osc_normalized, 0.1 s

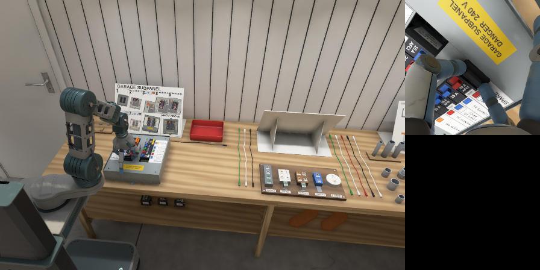R 387 -219 884, 6 1 -100, 0 100 1, 34, tips 0 -26 157, 109 0 149, 0 27 158, -109 0 149. Base. Camera -635 -696 1939, 76 6 -65, 9 -100 1

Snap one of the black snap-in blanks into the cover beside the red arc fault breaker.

[-0.004, 0.004, 0.007, 0.000, 0.000, 0.000, 0.76, 0.000, 0.000, 0.000, 0.000, 0.000, 0.000, 0.000, 0.000, 0.000, 0.000, 0.000, 0.000, 0.000, 0.000, 0.000]
